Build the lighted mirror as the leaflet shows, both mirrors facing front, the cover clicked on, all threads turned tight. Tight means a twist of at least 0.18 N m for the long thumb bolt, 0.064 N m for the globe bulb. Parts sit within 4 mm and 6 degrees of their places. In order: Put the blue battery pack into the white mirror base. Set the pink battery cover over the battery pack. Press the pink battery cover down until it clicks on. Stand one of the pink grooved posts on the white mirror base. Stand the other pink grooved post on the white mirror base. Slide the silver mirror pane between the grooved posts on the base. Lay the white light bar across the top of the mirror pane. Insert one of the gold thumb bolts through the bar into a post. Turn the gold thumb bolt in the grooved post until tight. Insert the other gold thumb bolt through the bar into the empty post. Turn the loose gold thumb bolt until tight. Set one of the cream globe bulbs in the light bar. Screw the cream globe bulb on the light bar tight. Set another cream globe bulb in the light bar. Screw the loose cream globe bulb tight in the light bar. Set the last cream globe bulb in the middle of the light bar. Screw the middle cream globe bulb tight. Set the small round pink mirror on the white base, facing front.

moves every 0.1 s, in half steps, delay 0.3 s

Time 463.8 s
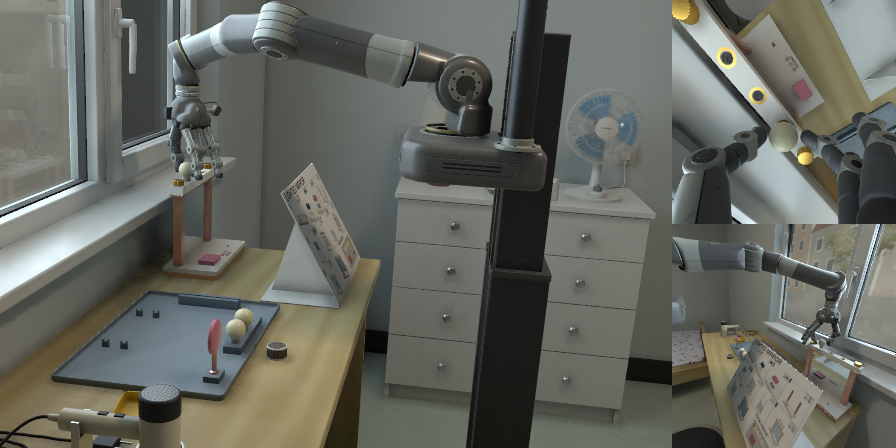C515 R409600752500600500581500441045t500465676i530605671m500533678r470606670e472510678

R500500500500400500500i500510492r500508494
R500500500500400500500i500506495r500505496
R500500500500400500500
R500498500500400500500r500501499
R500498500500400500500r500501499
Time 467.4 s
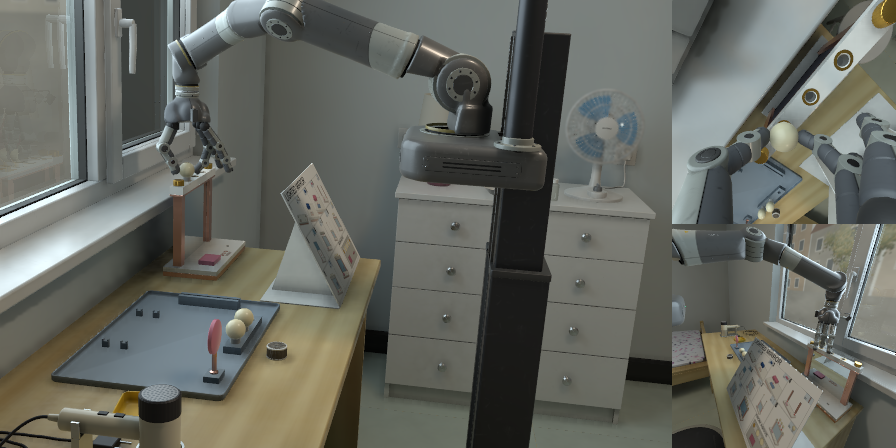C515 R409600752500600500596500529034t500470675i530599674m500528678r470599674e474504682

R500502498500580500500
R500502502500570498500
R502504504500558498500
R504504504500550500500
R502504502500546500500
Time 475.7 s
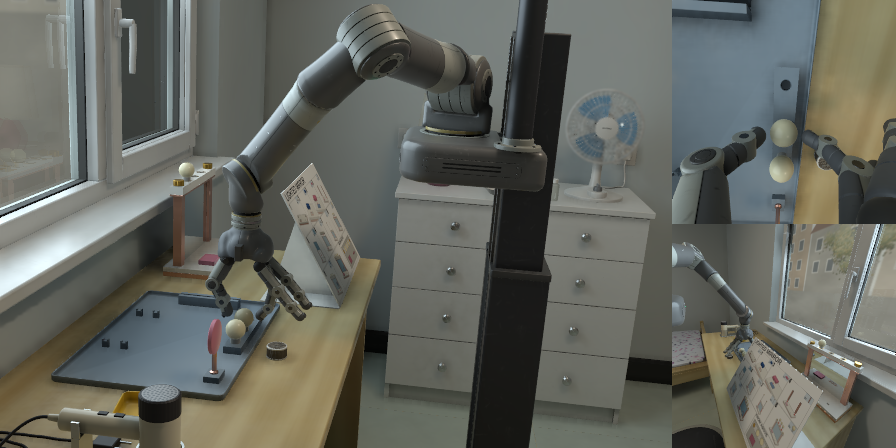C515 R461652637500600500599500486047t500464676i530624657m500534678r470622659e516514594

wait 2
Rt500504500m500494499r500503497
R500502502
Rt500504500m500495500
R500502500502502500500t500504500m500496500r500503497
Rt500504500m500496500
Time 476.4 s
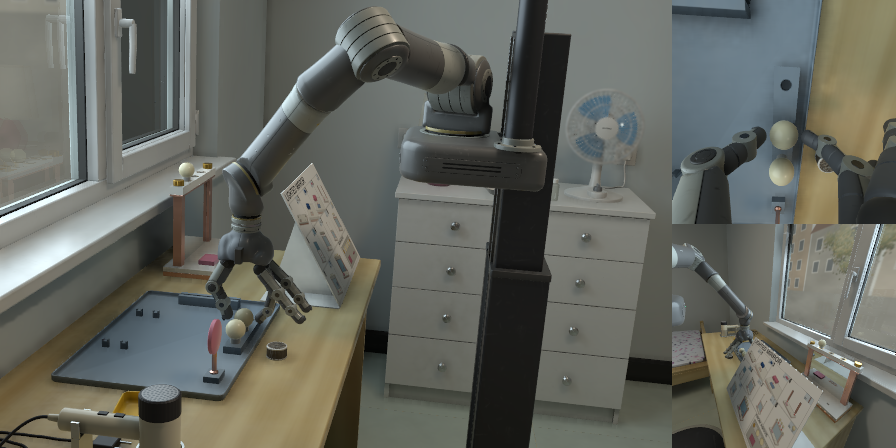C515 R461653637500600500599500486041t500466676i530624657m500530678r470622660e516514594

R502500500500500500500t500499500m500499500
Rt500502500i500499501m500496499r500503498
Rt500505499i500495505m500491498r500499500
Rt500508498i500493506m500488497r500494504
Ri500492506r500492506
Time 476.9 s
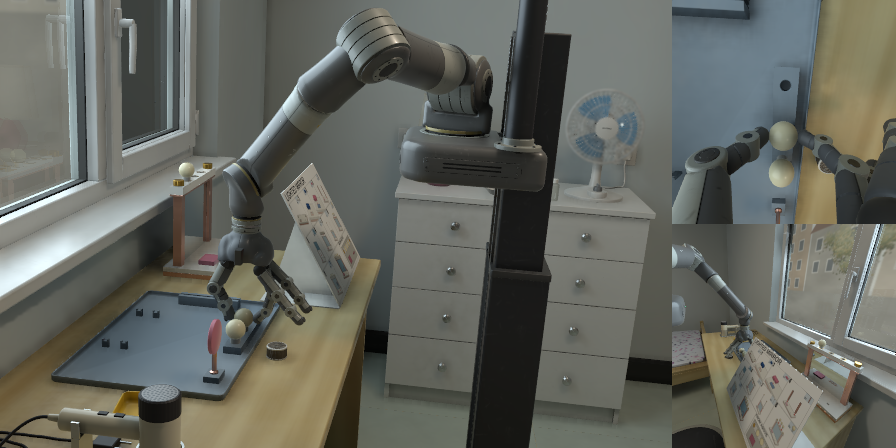C515 R461653637500600500599500486037t500468676i530624657m500528678r470621660e516515594

R500498500t500509498i500492506m500489497r500492506
R500482502i500492506r500492505
R498460502500498500500i500492505r500492505
R492444504500490504500i500492505r500492505e516460501
R484434509502480508500i500492505r500492505
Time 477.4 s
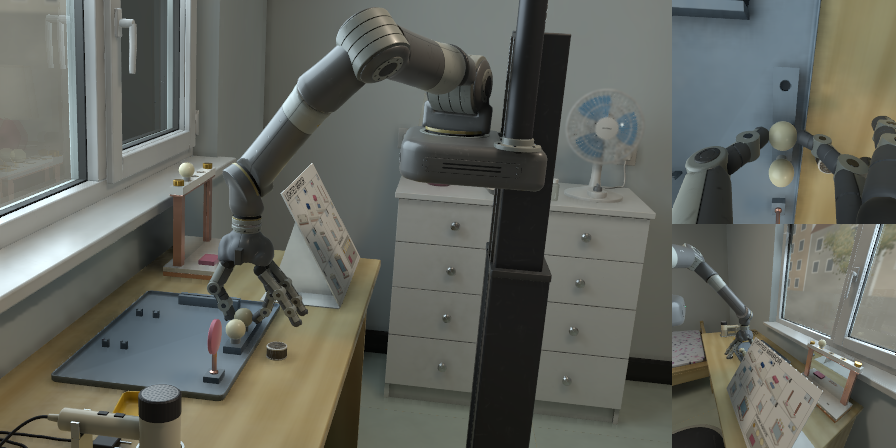C515 R461652637500600500599500486034t500469676i530613666m500527678r470612667e517513594

R471426515502472510500i500492505r500492505
R457420524503464512500i500492504r500491504
R448418529505460514500r500492504
R446418529505456514500
R444418529507452516500i500496502
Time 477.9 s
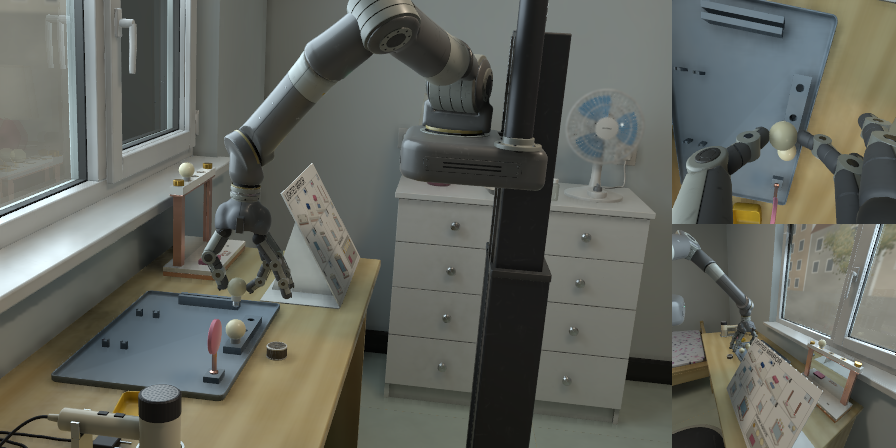C515 R454633641492600501599508507034t500469676i530601674m500527678r470600674e520499597

R444418531511448519500
R446418529513446519500e510446533
R447420527515446517500
R449424527517446515500
R448426529519446517500
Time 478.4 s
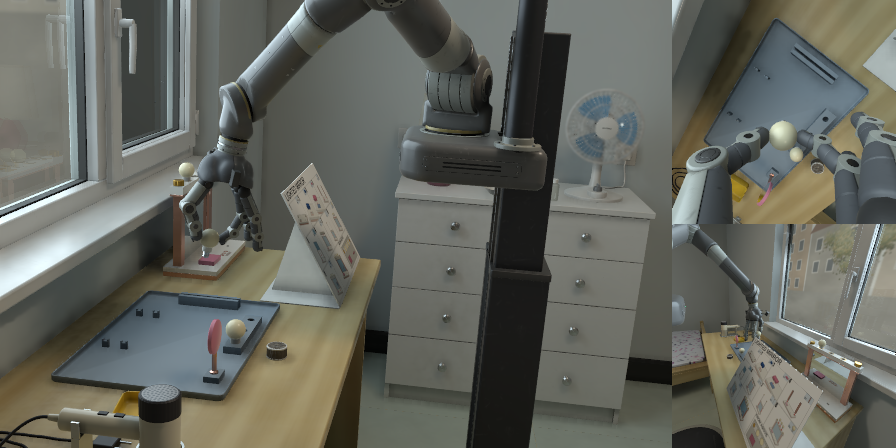C515 R438610649475597501582520553034t500469676i530595676m500527678r470595676e521481607

R452430532519446515500
R452432534521448513500
R452438540523448511500
R454444548523448511500
R455452556526448509500
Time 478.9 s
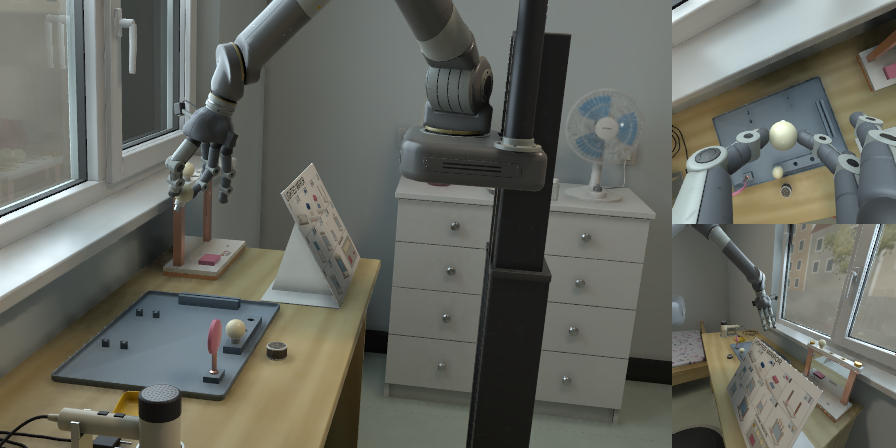C515 R424589658461592502541515590034t500469676i530594677m500527678r470594676e522468619

R457458562526448507500
R459466566528448505500
R462472572528448503500
R466480576528448501500e469494557
R468486579528448499500
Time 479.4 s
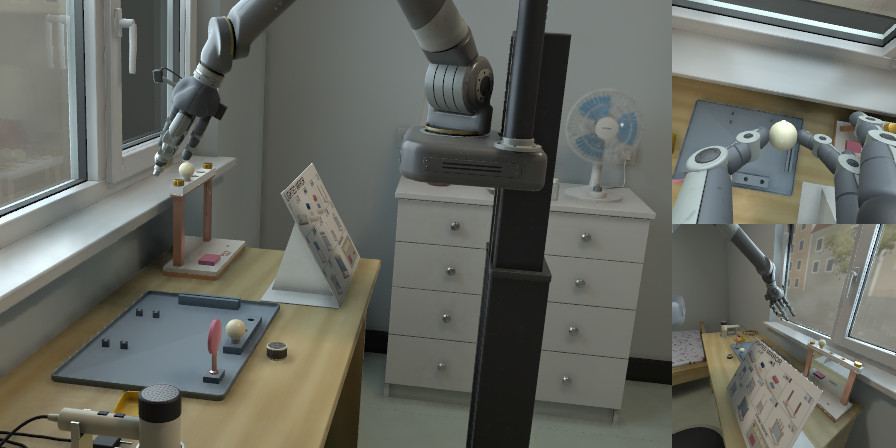C515 R412577673453588503491492599034t500469676i530594677m500527678r470594676e517459636

R470494581528448497500
R472498581526448495500
R474498583526448493500
R474498583526448493500
R476500583524448491500
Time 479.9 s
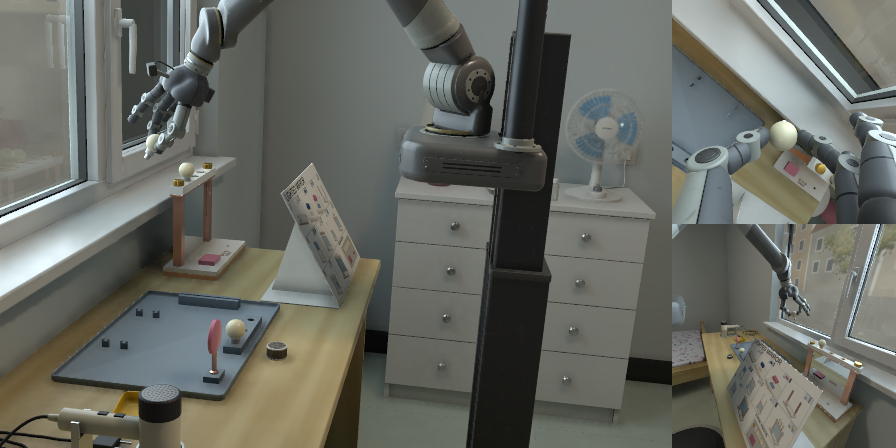C515 R403574695454589502444469577034t500469676i530594677m500527678r470594676e507460652

R478502585525448489500
R480504589523448487500e459532556
R484506589521446487500e459536558
R491508592519446485500
R499510594519448485500
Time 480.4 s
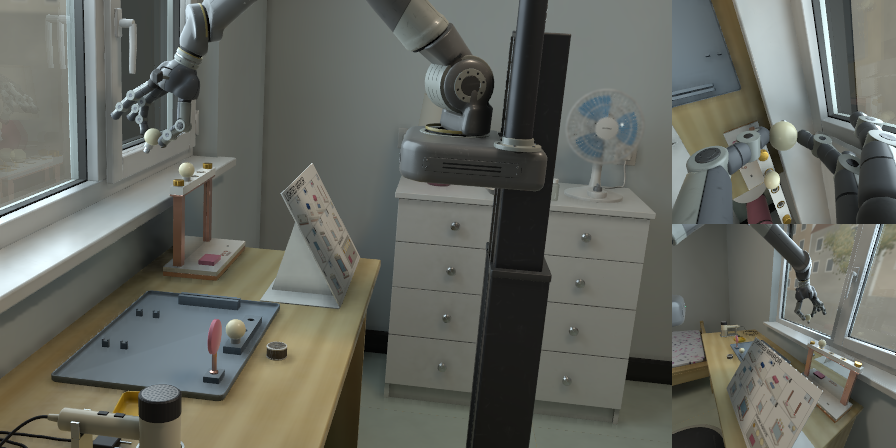C515 R397574719462592502412463531034t500469676i530594677m500527678r470594676e496466668

R507514594517448485500
R513518595513446483500
R521522597511446483500
R527526597511448483500
R535528594509450482500
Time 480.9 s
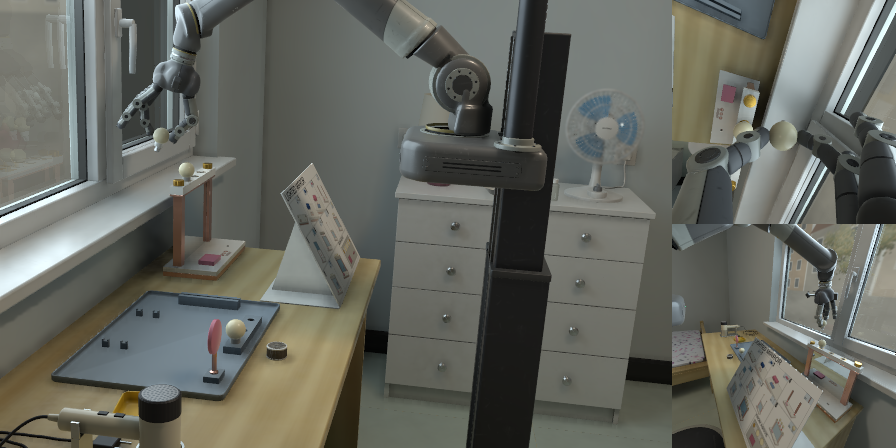C515 R397578745476597501406477476034t500469676i530594677m500527678r470594676e488477688

R540528590505452482500
R538528584503460486500e493554562
R536526576503466488500
R529524562502472490500
R524522549502478492500
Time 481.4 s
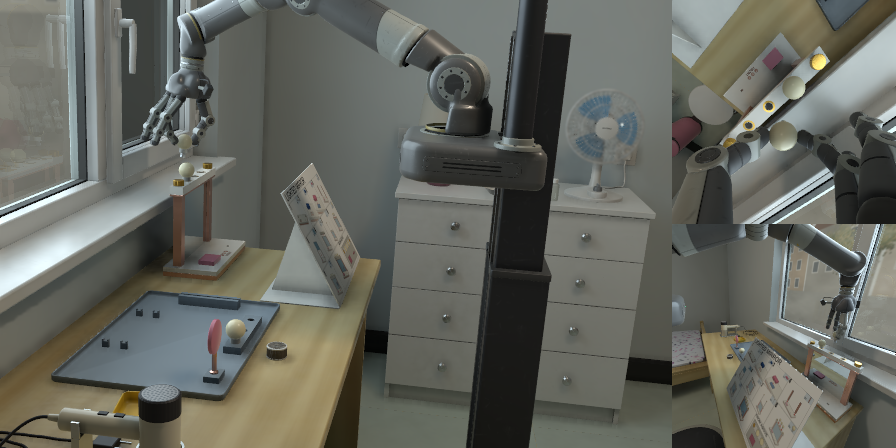C515 R407585771492600500424494435034t500469676i530594677m500527678r470594676e485492709

R516524535500484494500
R509524520500490496500
R504516508
hold
R502498500500500500500
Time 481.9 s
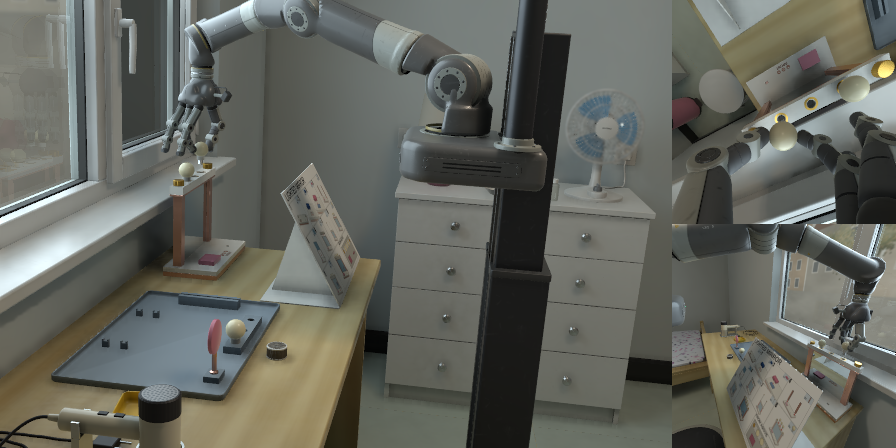C515 R413592783500600499438499421034t500469676i530594677m500527678r470594676e485502718

hold
R500500500
hold
hold
hold
hold
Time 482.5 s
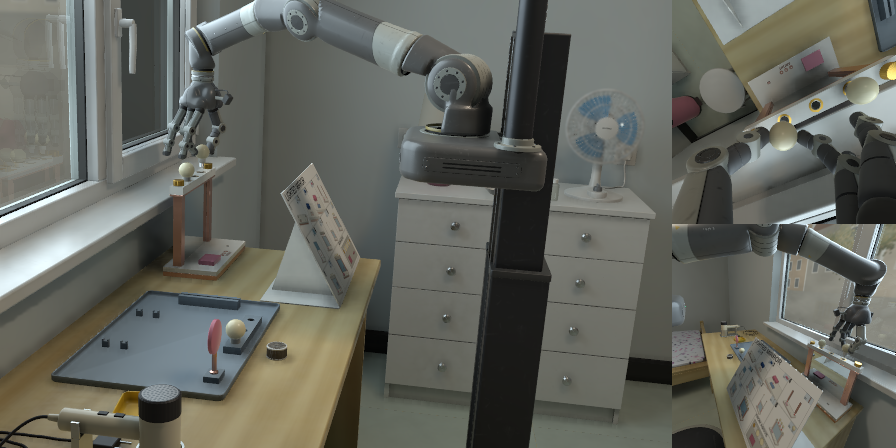C515 R414593783500600500439500421034t500469676i530594677m500527678r470594676e485502719

R500502498
R498504498500498498500
R498506498
R498508500
R500508500
R500508500
R500508498
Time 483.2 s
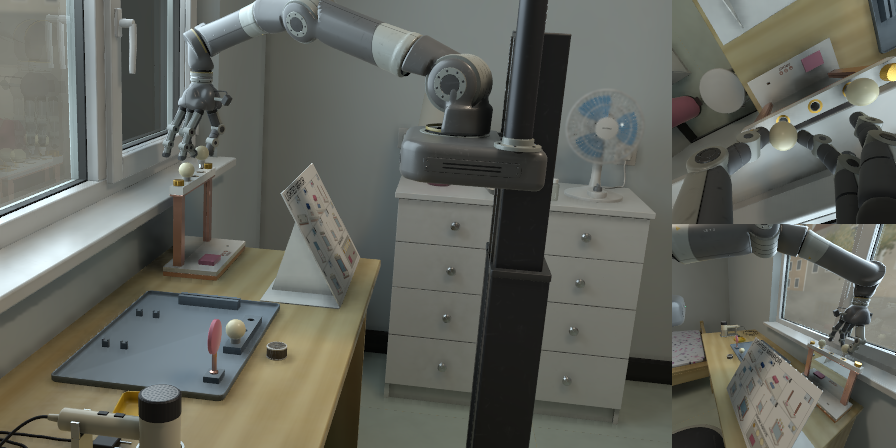C515 R413594783501600500439500421034t500469676i530594677m500527678r470594676e485504719

R500508500
R500506500
hold
hold
hold
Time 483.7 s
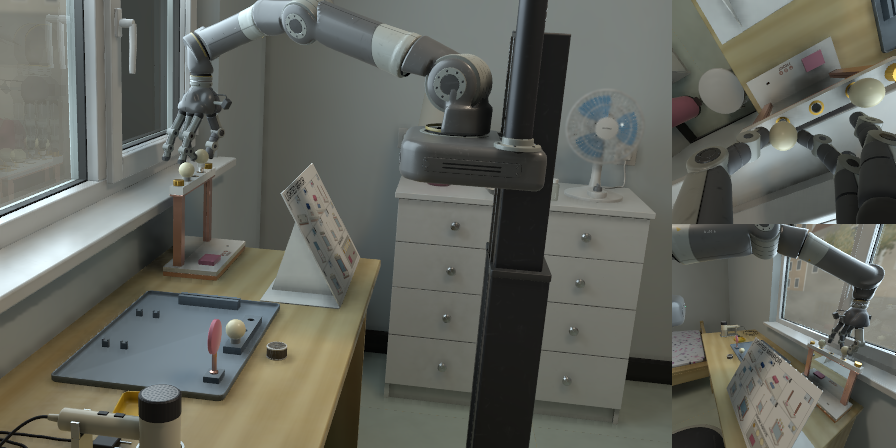C515 R413596783501600500439500421034t500469676i530594677m500527678r470594676e484505719

R500502500
R500504500500502500500
R500506500
R500504500502502500500
R500504500
R502506500500504502500
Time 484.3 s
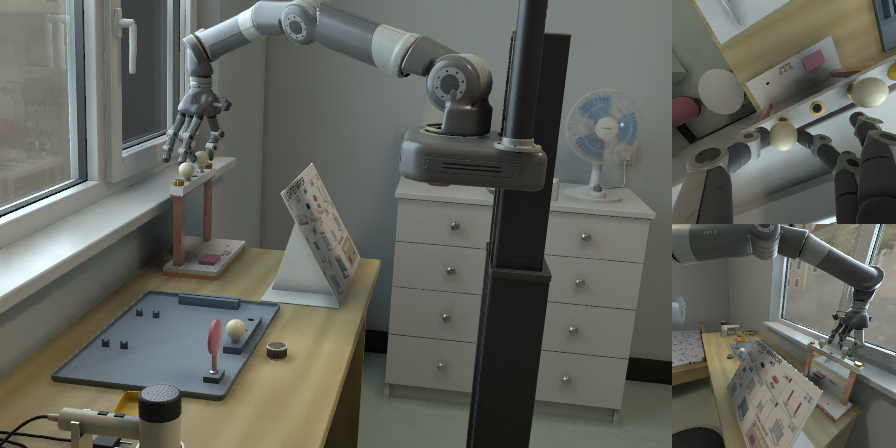C515 R413597783501600500439500421034t500469676i530594677m500527678r470594676e484505719

R502506500500524502500
R500504500500546500500
R500504500498572500500
R500506500498596500500
R500506498500604500500
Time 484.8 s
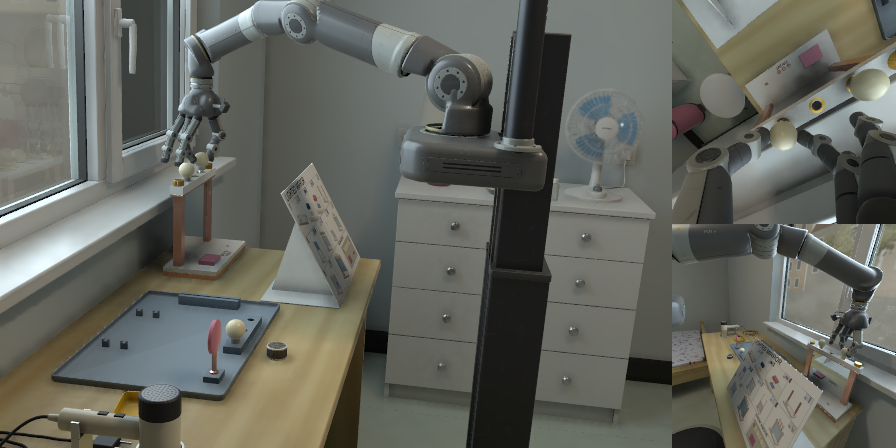C515 R413597783500600501425501434033t500470676i530594677m500527678r470594676e484505718

R500504498500604500500e487512483
R502504498498606500500
R500506498498606500500
R500504498500604500500
R500504498500604500500
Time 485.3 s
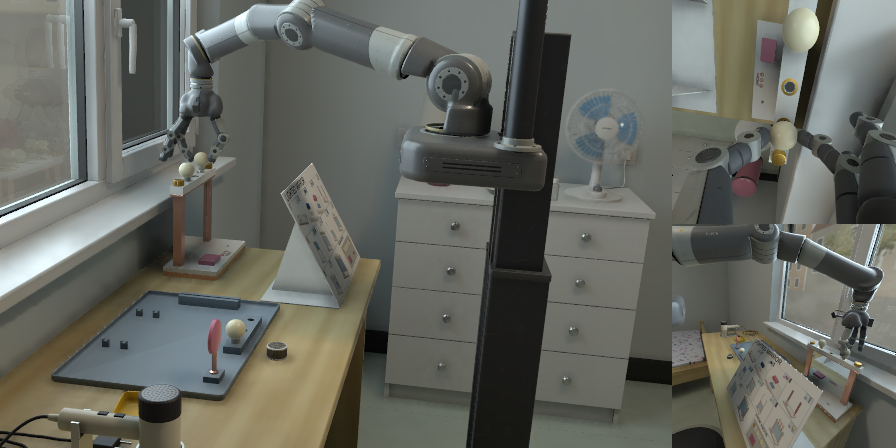C515 R413598783500600500403501523033t500470675i530594677m500527678r470594676e481508715

R500506498500604500500
R500504498500604500500e491514482
R500504496500606500500
R500506496500606500500
R500504498500606502500
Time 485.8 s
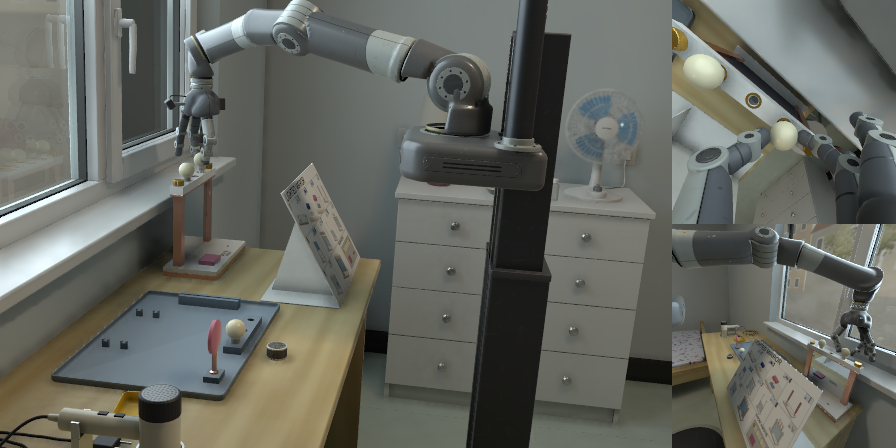C515 R413598783500600500467500594033t500470675i530594677m500527678r470594676e479511712

R500504498500606500500e491520482
R500504498500604500500
R498504498500604500500
R498504498500604500500
R498504498500606500500
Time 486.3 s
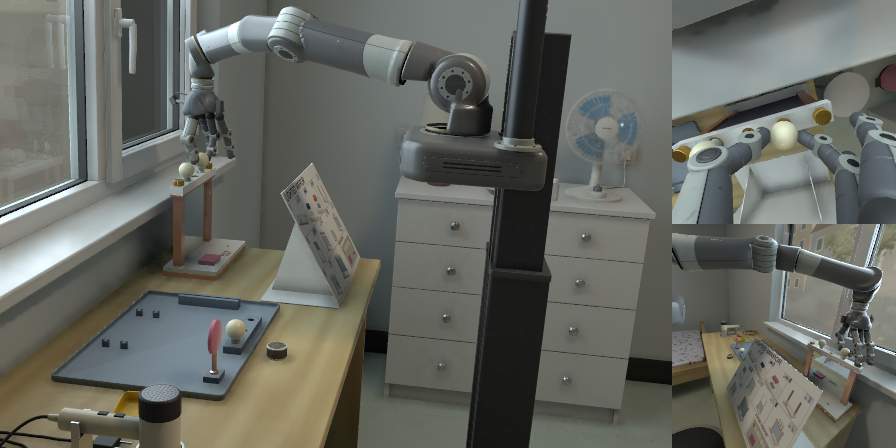C515 R413598783500600500562500578033t500471675i530594677m500528678r470594676e477515708

R498504498500604500500
R500504498500602500500e493524490
R498504498500600500500
R498506498500600500500
R500504498500598500500
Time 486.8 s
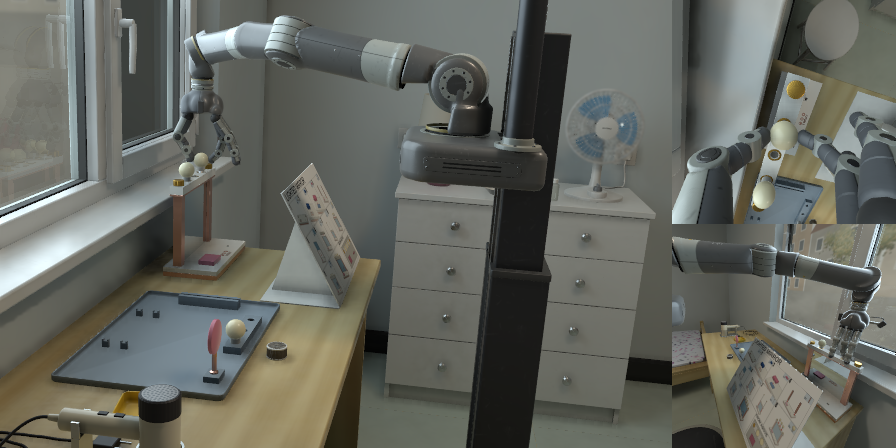C515 R413598783500600501600500491033t500471675i530594677m500528678r470594676e475520706

R500504498500598500500
R498504498500586500500
R498504498498566500500e500520502
R500504498498540500500
R500504498500516500500
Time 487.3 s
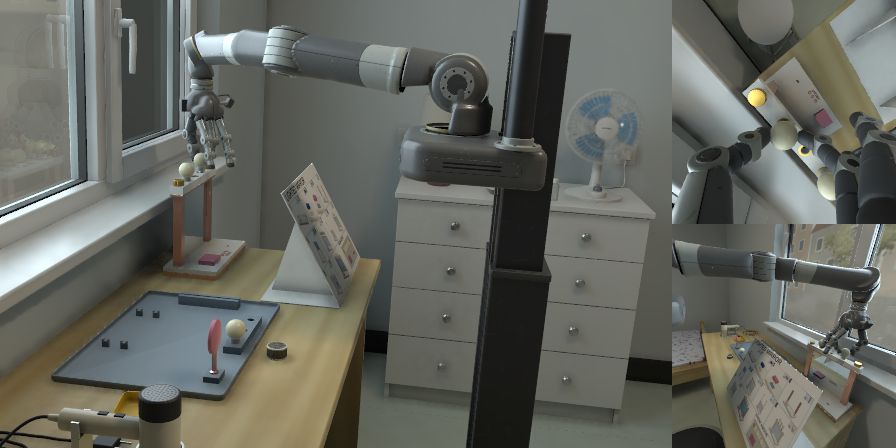C515 R413598783500600501554501416033t500471675i530594677m500527678r470594676e474524705

hold
hold
Rt500506498m500489497
R498500498t500503499m500495499
R498500498498498500500t500499500m500501500
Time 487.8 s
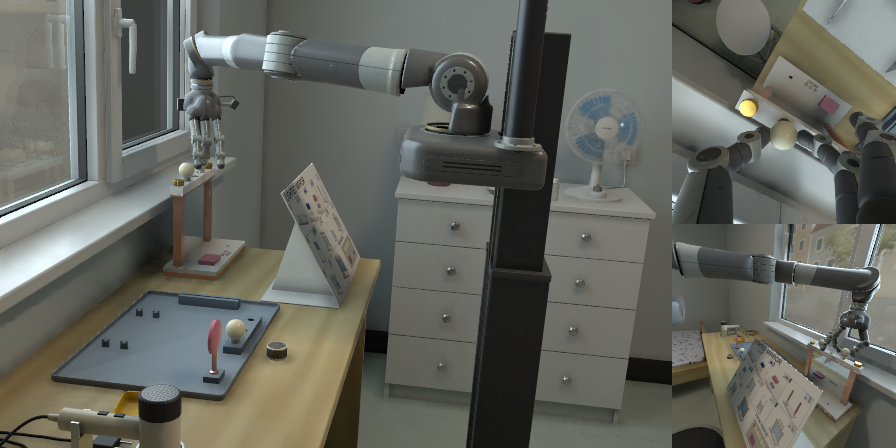C515 R413598783500600501538501408033t500470675i530594677m500527678r470594676e474526704

R500498500t500498500m500502500
R500496500500498500500t500497500m500503500
R500496498t500496500m500504500
R500494498500498500500i500502499m500504500r500502499
R500494500500494500500i500516491r500515492
R500498502500478500500i500517491r500517491
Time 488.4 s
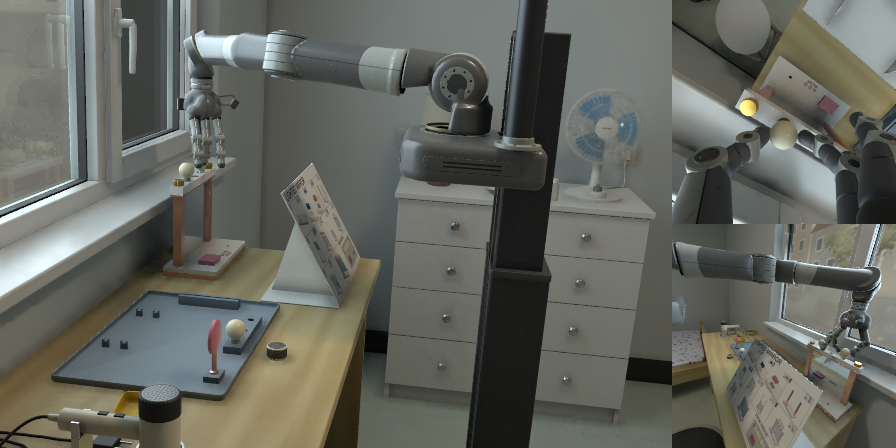C515 R413597783500600500539500408039t500468676i530594677m500530678r470594676e474525705

R500500500500456500500t500499500i500516490r500519488
R500500500500430500500i500516489r500516489
R500500500500408500500i500513490r500513490
R500500500500400500500i500509492
R500500500500400500500r500503497e504486502
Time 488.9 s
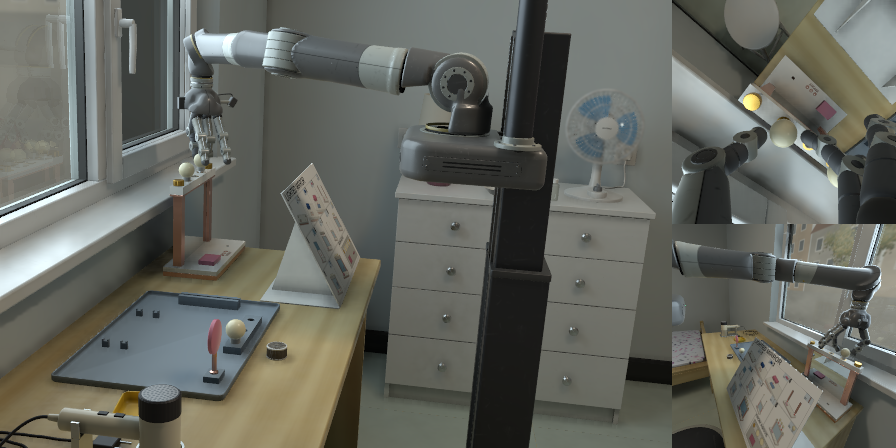C515 R413597783500600500561500421045t500465676i530612667m500533678r470613666e474523705

R502498500500400500500i500504496r500503497
R502498500500400500500i500505496r500504496
R500500502500400500500
R500500500500400500500i500505496r500505496
R500500500500400500500i500502498e504490506
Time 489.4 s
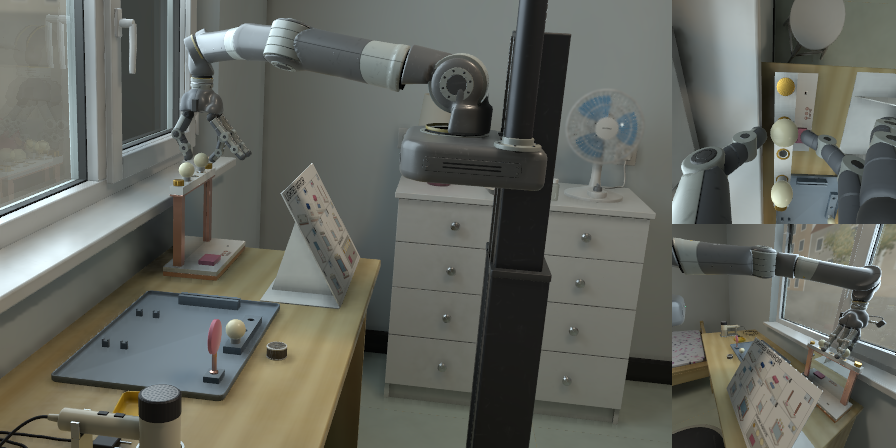C515 R413597783500600500600500505045t500465676i530620661m500533678r470621660e475518706

R500498500500400500500r500503497
R500500500500400500500
R500498500500398500500i500502498
R500498498500398500500
R500500498500400500500
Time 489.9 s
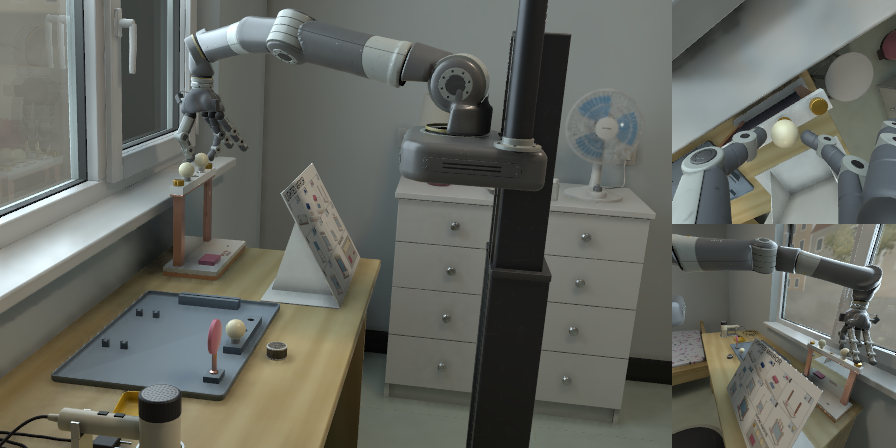C515 R413597783500600500552500585045t500465676i530623659m500533678r470625657e477514709

R500500500500400500500
R500500500500404500500
R500498502500422500500e504496506
R500498500500444500500
R500502498500470500500
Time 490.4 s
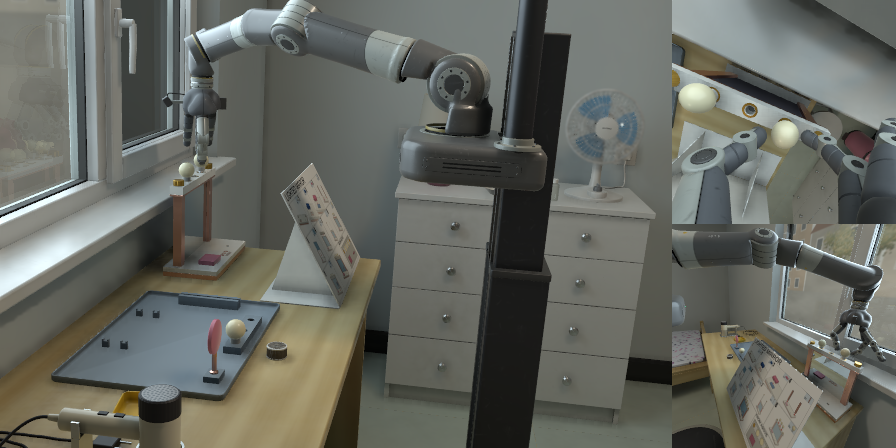C515 R413597783500600500458500591045t500465676i530623659m500533678r470625656e480509712

hold
hold
hold
Rt500504500i500502498m500495500
R500500500500502500500
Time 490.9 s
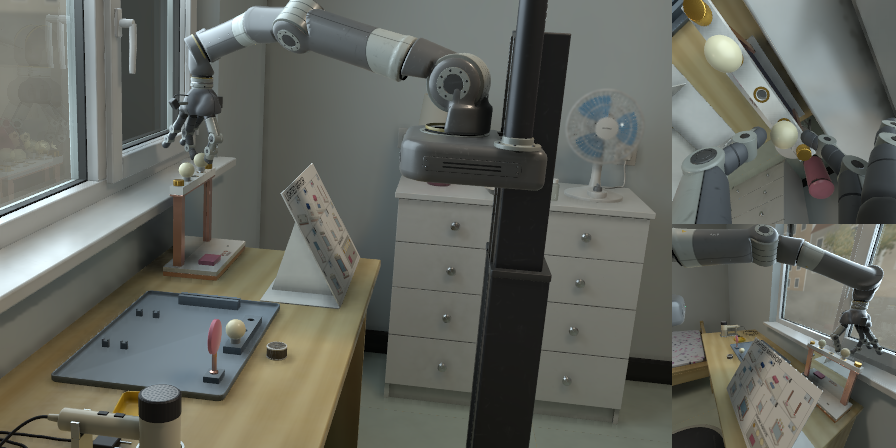C515 R413597783500600500429500570045t500465676i530623659m500533678r470625656e480509713

Rt500504500m500495500
Rt500504500m500495500
R500500500500502500500t500504500m500495500
R500500500500506500500t500504500m500494500
R502500500500522500500t500504500m500500499
R502500498500544500500t500499500m500498499
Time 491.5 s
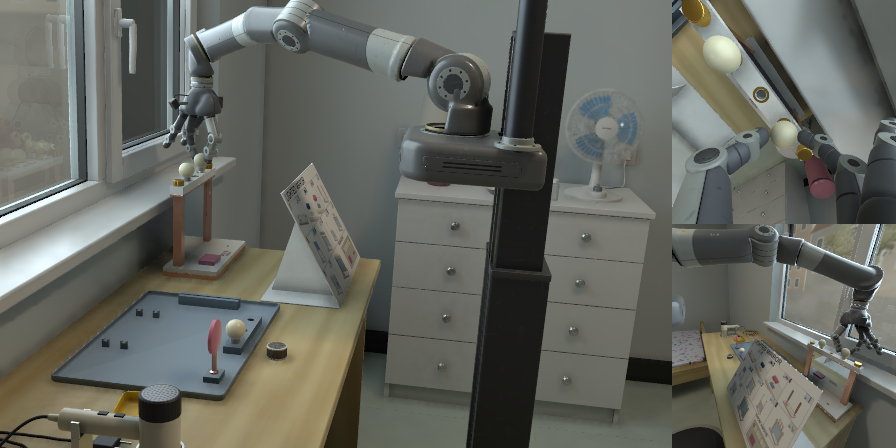C515 R413597783500600500430500571034t500469676i530622660m500527678r470625656e480509713

R502500498500568500500t500502500i500502498m500493498r500498502
R500500500500588500500t500504499i500499501m500489498r500493506
R500500500498596500500t500504499i500496503r500493506
R500500498498598500500i500495504r500492506
R500500498500598500500m500491497r500492506
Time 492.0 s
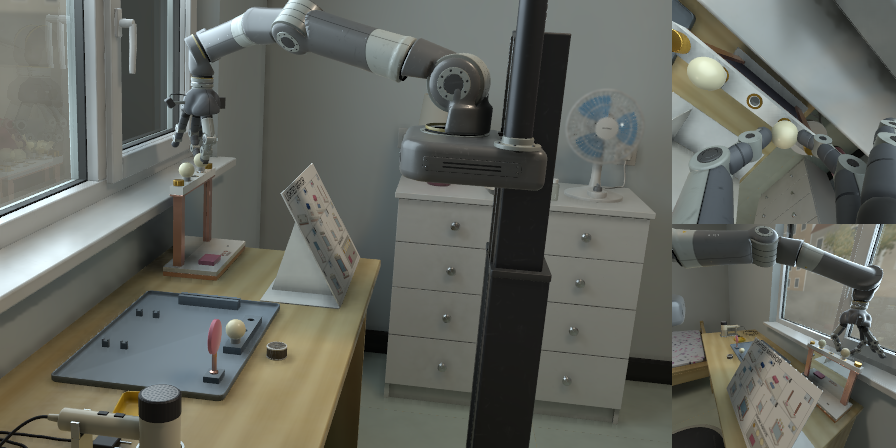C515 R413597783500600500465500594031t500472676i530621660m500527678r470624657e479510711

R500500498500598500500i500494504r500492506e491518484
R500502496500598500500r500492505
R500502496500596500500i500495503r500494504
R500500496500596500500i500495503r500495503
R500502496500598500500i500495503
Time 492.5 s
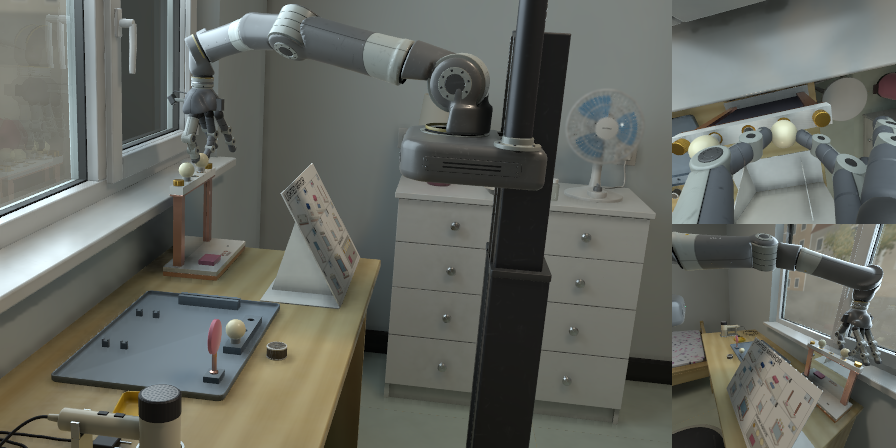C515 R413597783499600500556500583029t500472676i530614666m500525678r470612667e477515708

R498502498500598500500
R498502498498598500500e496526494
R498502498500598500500
R498502498500596500500
R498500498500596502500
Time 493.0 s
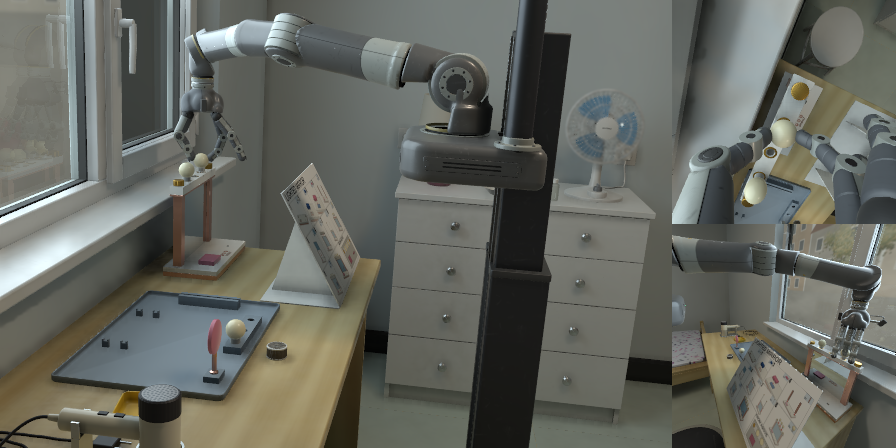C515 R413597783500600500600500503029t500472676i530607670m500525678r470606670e475519706

R498502498500598500500
R498502498500598500500
R498502500500594500500e498522500
R498502498500576500500
R498502500500554500500
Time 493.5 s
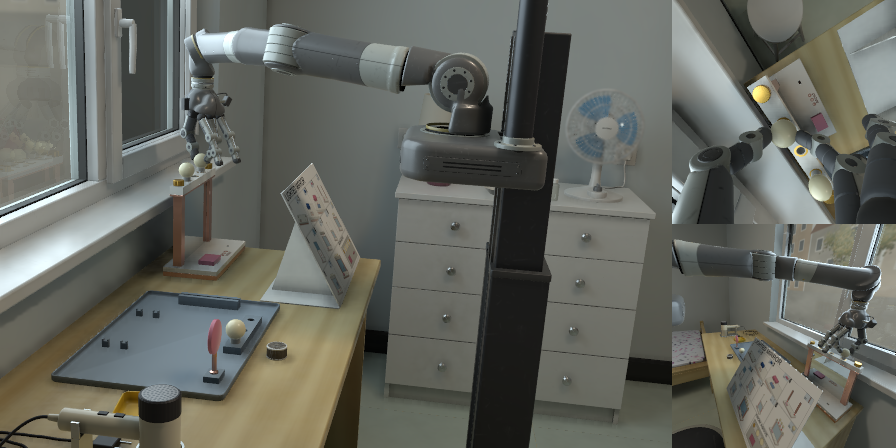C515 R413597783500600501561500421029t500472676i530607670m500525678r470606670e474524705

R498502498500530502500
Rt500504499i500499501m500495499
Rt500504499
R496502498m500498500
hold
